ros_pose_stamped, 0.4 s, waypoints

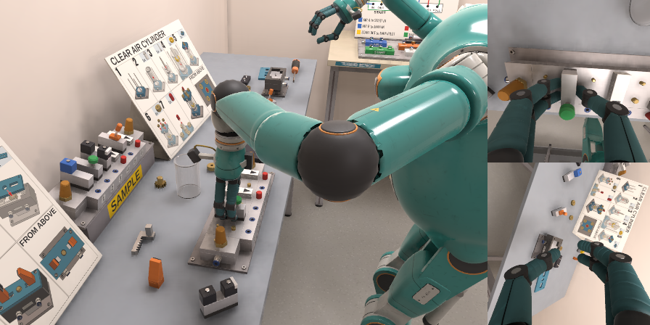R 455 -355 1075, 59 48 -65, 41 51 75, 26, tips 0 -22 145, 12 21 147, -12 21 147. L 388 374 906, 1 5 -100, 25 -97 -4, 18, tips 0 18 146, 12 -17 147, -12 -17 147. Base. Camera 60 968 1438, 38 -76 -53, -90 -45 0
right_pose: {position: {x: 0.4548, y: -0.3550, z: 1.0747}, orientation: {x: 0.332, y: 0.845, z: 0.366, w: 0.204}}
right_gripper: {position: 0.0256}
right_thumb: {thumb_x: 0.0000, thumb_y: -0.0216, thumb_z: 0.1450}
right_index: {index_x: 0.0115, index_y: 0.0212, index_z: 0.1468}
right_middle: {middle_x: -0.0115, middle_y: 0.0210, middle_z: 0.1467}
left_pose: {position: {x: 0.3876, y: 0.3735, z: 0.9063}, orientation: {x: -0.992, y: -0.126, z: -0.006, w: 0.022}}
left_gripper: {position: 0.0175}
left_thumb: {thumb_x: 0.0000, thumb_y: 0.0177, thumb_z: 0.1459}
left_index: {index_x: 0.0115, index_y: -0.0170, index_z: 0.1471}
left_middle: {middle_x: -0.0115, middle_y: -0.0170, middle_z: 0.1472}
base: {forward: 0.0000, left: 0.0000, turn_left: 0.000}

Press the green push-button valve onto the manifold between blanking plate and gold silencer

right_pose: {position: {x: 0.4552, y: -0.3550, z: 1.0741}, orientation: {x: 0.332, y: 0.845, z: 0.366, w: 0.203}}
right_gripper: {position: 0.0250}
right_thumb: {thumb_x: 0.0000, thumb_y: -0.0214, thumb_z: 0.1450}
right_index: {index_x: 0.0115, index_y: 0.0204, index_z: 0.1459}
right_middle: {middle_x: -0.0115, middle_y: 0.0205, middle_z: 0.1466}
left_pose: {position: {x: 0.3868, y: 0.3734, z: 0.9229}, orientation: {x: -0.992, y: -0.126, z: -0.003, w: 0.017}}
left_gripper: {position: 0.0295}
left_thumb: {thumb_x: 0.0000, thumb_y: 0.0235, thumb_z: 0.1455}
left_index: {index_x: 0.0115, index_y: -0.0224, index_z: 0.1467}
left_middle: {middle_x: -0.0115, middle_y: -0.0233, middle_z: 0.1468}
base: {forward: 0.0003, left: -0.0003, turn_left: 0.000}
